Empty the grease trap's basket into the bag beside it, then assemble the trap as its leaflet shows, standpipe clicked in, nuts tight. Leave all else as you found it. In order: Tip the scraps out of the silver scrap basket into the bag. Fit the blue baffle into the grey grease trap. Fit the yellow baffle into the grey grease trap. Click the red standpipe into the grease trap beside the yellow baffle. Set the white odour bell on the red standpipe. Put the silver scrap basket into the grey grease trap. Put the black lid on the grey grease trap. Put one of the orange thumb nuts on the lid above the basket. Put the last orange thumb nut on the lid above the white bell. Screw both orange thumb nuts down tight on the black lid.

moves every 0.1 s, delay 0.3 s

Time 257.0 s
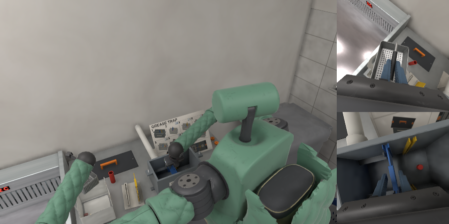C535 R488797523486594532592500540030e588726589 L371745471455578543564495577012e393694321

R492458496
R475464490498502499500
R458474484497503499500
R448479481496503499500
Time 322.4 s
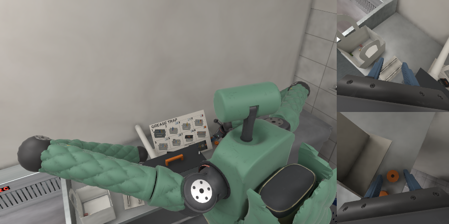C535 R565827620451582529550500586057e685700571 L422760491450577540562500578050e386642391

L478498486501510500500e506526454
L488499492500506501500e503515477
L496499497
L500498501500501500500
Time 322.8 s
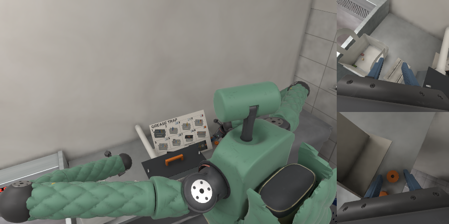C535 R565826620451582529550500586057e685700571 L409760484459577549576500564050e384657357

hold
hold
hold
L500499497
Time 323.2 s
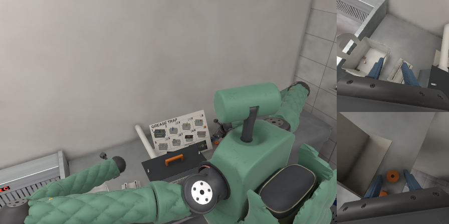C535 R565827620451582529550500586057e684700571 L405760483461576552580500560050e385661349

L500499497
R500497499 L500500497
hold
hold
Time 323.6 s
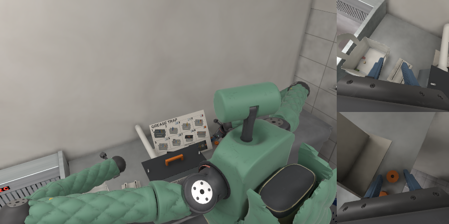C535 R565827620451582529550500586057e685700571 L405759482461576552580500560050e385661348

hold
R501499499500500500460
R501498499500500500460
R500498499500500500460
R500498498500500500462
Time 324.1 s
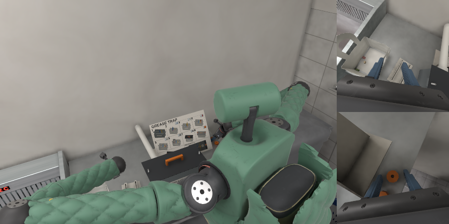C535 R565826620451582529550500586057e685700571 L405760482461576552580500560050e385662348

hold
hold
hold
hold
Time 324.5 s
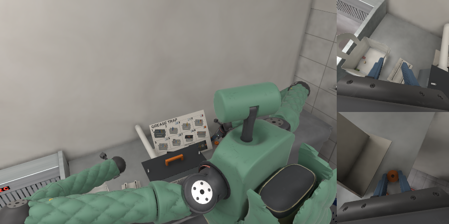C535 R565826620451582529550500586028e685700571 L405760482461576552580500560050e385662348

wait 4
R499499499
R499500499
R500500499
hold
hold
R499484499
R499466499
R499451498499499500500 L501498498
R498442496
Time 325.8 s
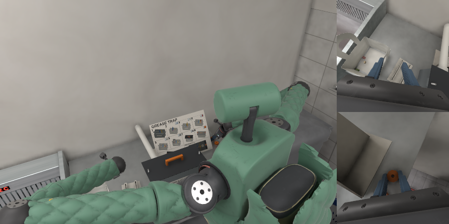C535 R565826620451582529550500586028e685700571 L405760482462576552580500560050e385662348

R497436496
R497437496500499500500
R498435497
R497436497500498500500
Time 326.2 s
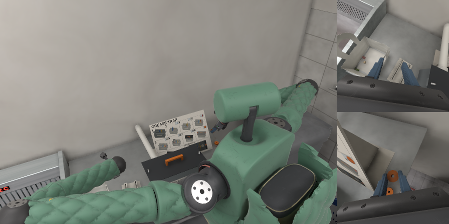C535 R565804620451582528550501587028e693694566 L406760482461576552580500560050e385662348

R497437497
R498436497
R498435497500499501500
R497435497
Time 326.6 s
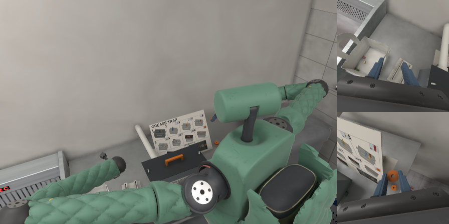C535 R564776619450582527548500588028e701691558 L406760482461576552580500560050e385662348

R497436496500499500500
R496437494
R491439489500499500500
R484442482500498500500
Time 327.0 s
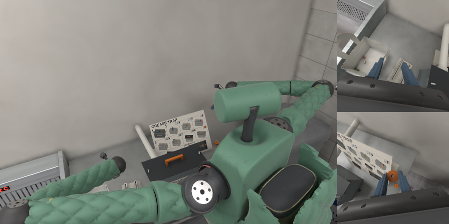C535 R563749618449582527547501588028e706690553 L406760482461576552580500560050e385662348

R476450472e483485516 Le499498507
R469460464500499500500
R460467453
R458480450500499500500
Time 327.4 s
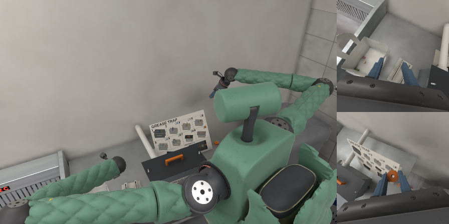C535 R558724613449582525545501589028e705687554 L406760482461576552580500560050e385661348

R460493452
R460496452500499500500e460478527
R459498451500498500500e455476528
R459498451e452475527
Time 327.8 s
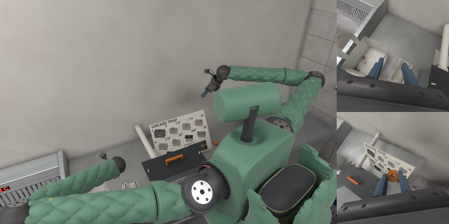C535 R541713595449582525545501590028e696680563 L405760482462576552580500560050e385661348

R459499450
R460498451500499500500
R460498451
R460499451500499501500e435476521
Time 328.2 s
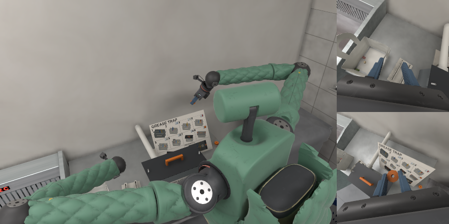C535 R522713575448582524543501590028e679671574 L405760482461576552580500560050e385661348

R461502453500499501500
R461505452500499500500
R462512453500498500500e425489512
R462519455e424494509
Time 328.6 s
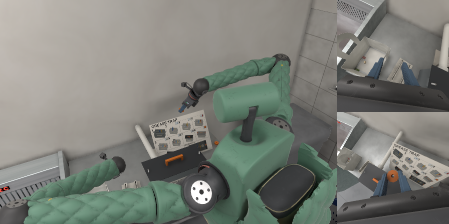C535 R504713554448582523542501591028e654661585 L405760482462576552580500560050e385661348

R466526459e427504506
R469534461500499500500e428512504
R473540465
R475544468500499501500
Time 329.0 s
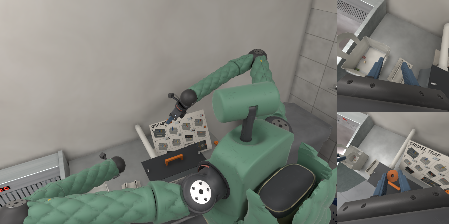C535 R486720535448582522540501592028e622654591 L405760482462576552580500560050e385661348

R477547471500499501500
R478549471
R479549472500499500500
R479549472500498500500
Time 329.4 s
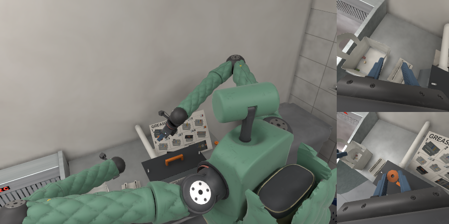C535 R472739520448582522539501592028e593661593 L405760482462576552580500560050e385661348

R482545477
R487541482
R494533490
R500524496
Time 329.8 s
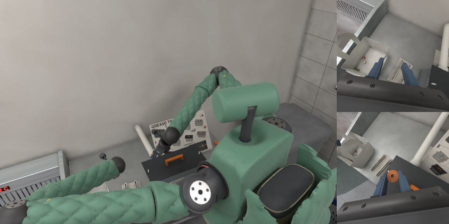C535 R462761508448583521537501593028e570677590 L405760482462576552580500560050e385661348

R502513499
hold
hold
hold
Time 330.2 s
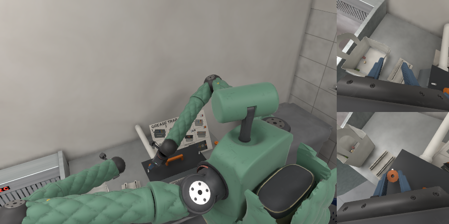C535 R459775505447582521537501593028e561689588 L405760482462576552580500560050e385661349

hold
hold
hold
hold
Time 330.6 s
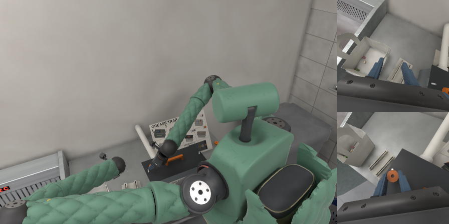C535 R458775505447582521537501593028e561690588 L405760482462576552580500560050e385661348

hold
R503499500
R503499500
hold
R502498500
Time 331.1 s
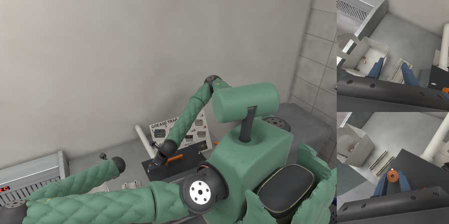C535 R459775505447582520537501593028e561690588 L405760482462576552580500560050e385661348

hold
R502499500
R500500500
R494502501
R488504503501500501500
R486505503
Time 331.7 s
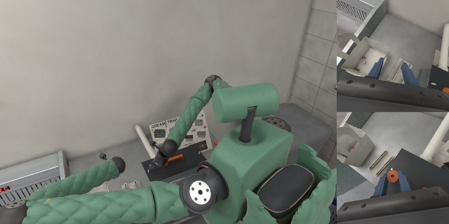C535 R459775505447582521537501593028e562690588 L405760482462576552580500560050e385661348

R489503502
R495501501
hold
hold
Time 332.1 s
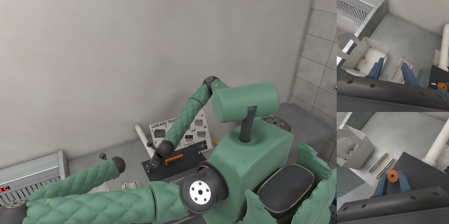C535 R453777506447582521537500593028e559691587 L405760482462576552580500560050e385661348

R502498500
hold
hold
hold
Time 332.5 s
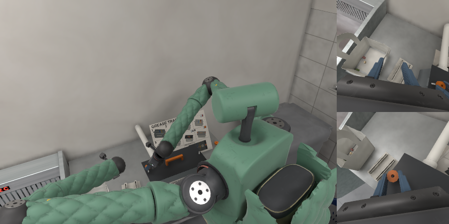C535 R453778506447582521537500593028e558692587 L405760482462576552580500560050e385661348

hold
R502500499
R502503499500500499500
R501504499
R501504500
R502504500
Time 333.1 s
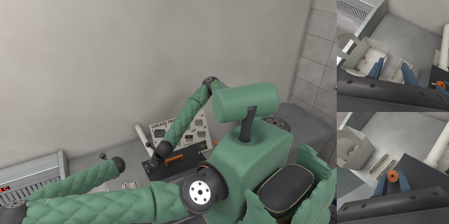C535 R453778506447582521537500593028e558692587 L405760482462576552580500560050e385661348

R502504500
R501505500
R501507500
R501505500
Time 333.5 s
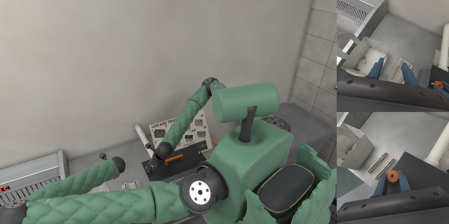C535 R452780506447582521537500593028e557693586 L405760482462576552580500560050e385661348

R502504499
R502504499
R501503499
hold
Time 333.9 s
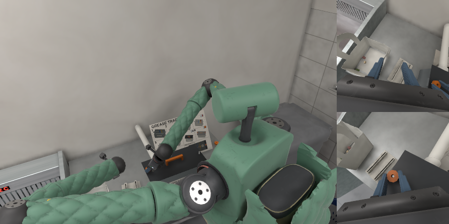C535 R452783506448582521537500593028e557695586 L405760482462576552580500560050e385661348

R501499499
hold
hold
hold
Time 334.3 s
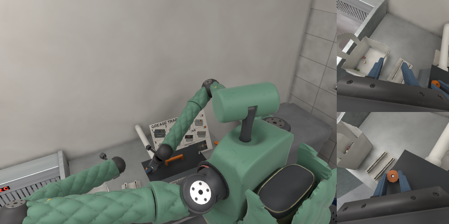C535 R453783507447582521537500593028e557695586 L405760482462576552580500560050e385661348

hold
hold
R501499499500499500517
hold
hold
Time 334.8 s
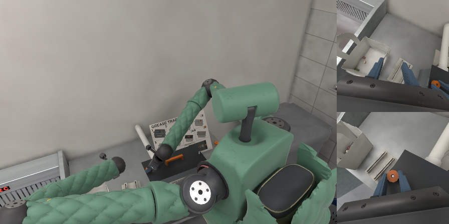C535 R453783507448582521537500593028e557695586 L405760482462576552580500560050e385661348

hold
hold
hold
hold
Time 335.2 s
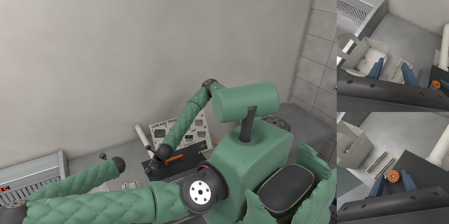C535 R452784506447582521537500593045e557695586 L405760482462576552580500560050e385661348

L502498500
hold
hold
R504482502500501500512 L507500503503488497496
R510468507499501499500 L513502506505476493500
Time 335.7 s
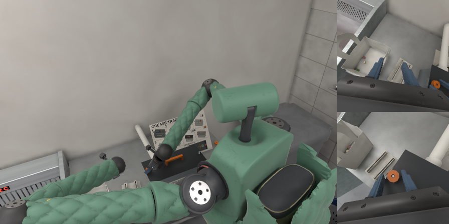C535 R452784506447582521537500593045e557695586 L405760482462576552580500560050e385661348

R526469519497502497500 L516503508505472492500
R543477529496503495500 L516503509506472492500e490500546
R551482534497504495500 L516502508506472492500e492501544
R553484535497504494500 L516502507506472492500e493504541
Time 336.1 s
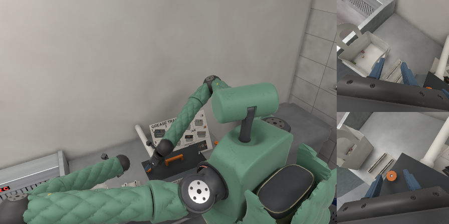C535 R455775509449583521538500593057e560690588 L408761483456577546564491576046e383662355

R554488534496504493500 L516503506506472492500e494506541
R552491533496504493500 L515504505506472492500e496507540
R553494534496504493500 L515504506506471491500e497507539
R554499535496504493500 L516504507506472491500e498509536
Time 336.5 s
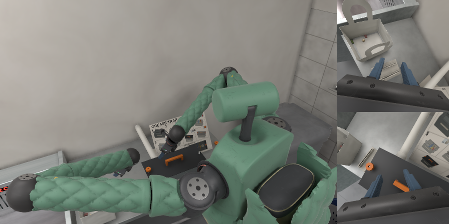C535 R477768523457588518543502590057e585681594 L415762487449580532526478594046e380662374

R554502535497504493500 L517503508506472492500e498510534
R555504534497504493500 L518503508506472492500e499511532
R555506534496505493500 L518504507506472491500e499512526
R554507533496505493500 L517503507506472492500e500513525
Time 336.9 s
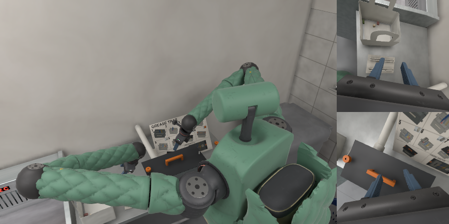C535 R500767537467593515549503587057e615676595 L421765490449584517481469593046e379665388

R554506534497504493500 L517503507506472492500e500513523
R553506533497504494500 L517504507506472492500e499512519
R552506532496504494500 L517504506506473491500
R552506532496504493500 L517504507506473491500
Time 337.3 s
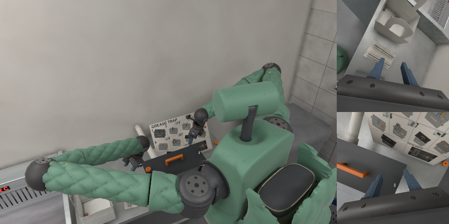C535 R525770552477597511555503584057e646676590 L429767493456590504440467573046e379669399

R552506532497504493500 L516504507506472492500
R551507533497504493500 L516504508506472492500e500514511
R547511533497504493500 L516504508506473492500e500513509
R541515534497503494500 L516503507506474492500e501513508
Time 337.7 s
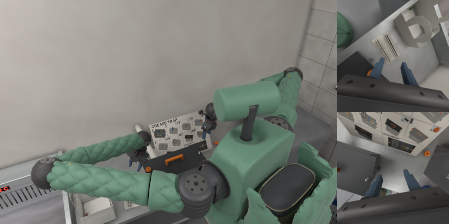C535 R548773566486599506560503580057e674680579 L437769497468595496412472539046e379675405

R534523537498503495500 L516503508506474492500e500514506
R527532539498503495500 L516503509506473492500e500514506
R516540538499502496500e485506511 L517504509506473491500e500509505
R504544536500501498500 L517504509507473491500e500516502
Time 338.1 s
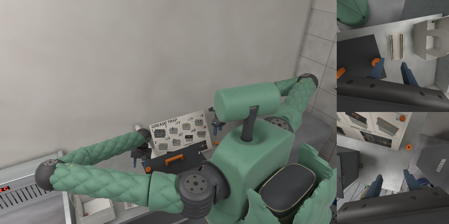C535 R569779582495600502564502577057e691686567 L444771500482598493402482497046e379680408

R496542531500501499500e468505522 L513508507505478493500
R491537525 L509513504504484495500
R492531518e472512516 L506511501502491497500
R493521513e478513512
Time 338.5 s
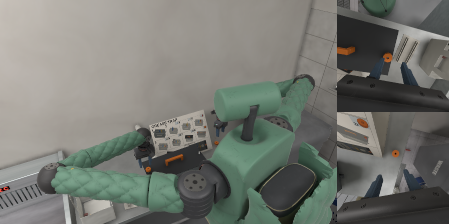C535 R575798599499600499566501575057e688688570 L452773505497600498410496457046e379686408

R497511506e485510508 L501499498
R499503501e491505505
hold
hold
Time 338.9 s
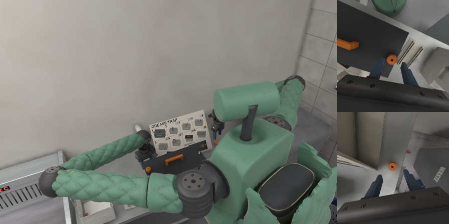C535 R572811607500600499567501574057e679692576 L454776506501600500415501447046e379691408

hold
hold
hold
hold
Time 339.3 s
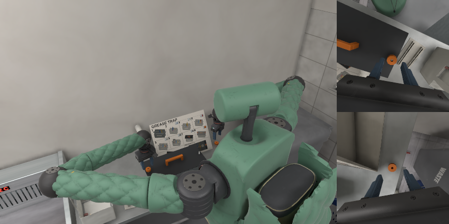C535 R572811607500600499567501575057e678693576 L454776506501600500415501447046e379691408

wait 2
R500498498
R499497497 L500499499
hold
R499498498
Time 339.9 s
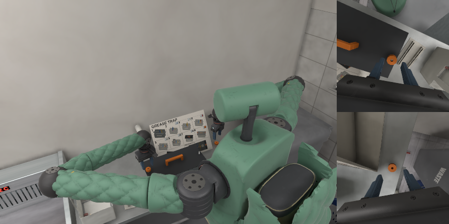C535 R572811607500600499567501575057e678693576 L454776506501600500415500447046e379691408

L500498499
hold
R500501499
R500513498
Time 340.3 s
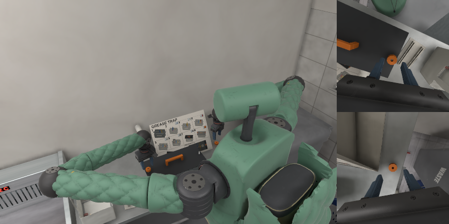C535 R571811607500600499567501575057e678693576 L454777506501600500415500447046e379691408

R500524498501500499500
R500525498
R499523498
R500520499
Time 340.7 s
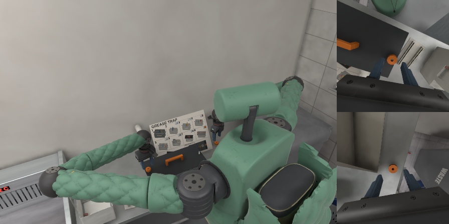C535 R571816606500600499567501575057e677694577 L454776506501600500415500447046e379691408

R501517498
R500509498e487504506
Re490500505
R500498499
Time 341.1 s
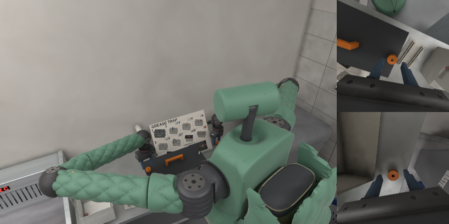C535 R571826606501600500567500575057e672697579 L454776506501600500415500447046e379691408

hold
R500498499500500500460
R500498499500500500460
R500498499500500500460
hold
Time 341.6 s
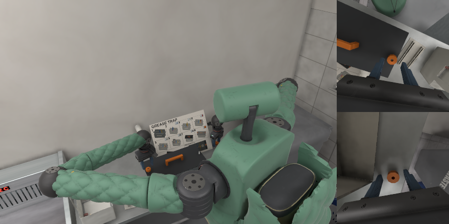C535 R571828606500600500567500575057e671698580 L454776506501600500415500447046e379691408

hold
R500498498500500500460
R500498498500500500468
hold
hold
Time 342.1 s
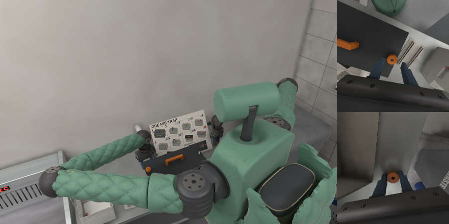C535 R571828606500600500567500575030e671698580 L454776506501600500415500447046e379691408

hold
R501484497
R503469493499499500500
R510461484499497501500
R516461474500495500500
R513459467500495500500
